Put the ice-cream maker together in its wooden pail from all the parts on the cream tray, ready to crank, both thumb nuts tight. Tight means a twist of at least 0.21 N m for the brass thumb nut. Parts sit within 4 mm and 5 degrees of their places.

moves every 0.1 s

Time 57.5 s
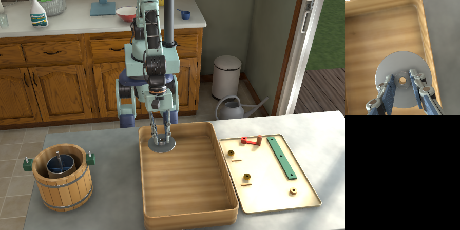C538 R484720495506597475402500479028e472610589

R446487489
R447487490500501500500
R447488489500502500500
R447488489
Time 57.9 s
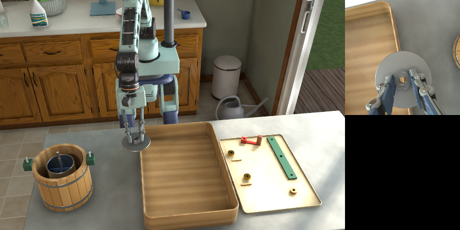C538 R463715491505597475402500481028e462610589

R447488489500501501500
R448488490499501501500
R447491490499502500500
R446492489
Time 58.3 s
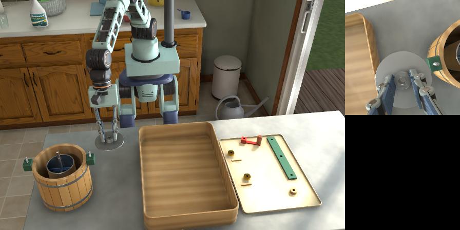C538 R436710486505596474401500483028e451613586

R446493489500501500500
R447495489500501501500
R447496489499502501500
R447497489
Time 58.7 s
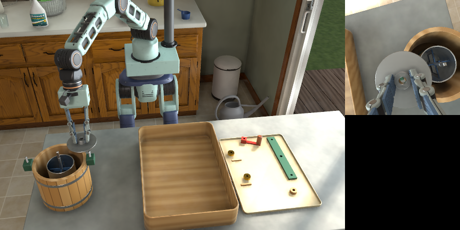C538 R412708482504597474401500485028e440622582

R449498490
R454499491500501500500
R466500493
R478500495499501501500
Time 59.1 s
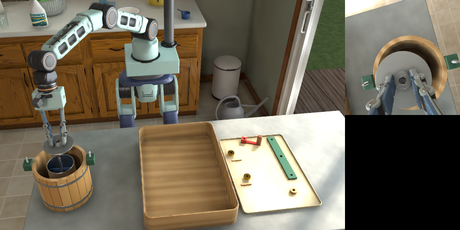C538 R394708479504597474401500486028e430635576

R490499497
R496498499
R499500500
hold
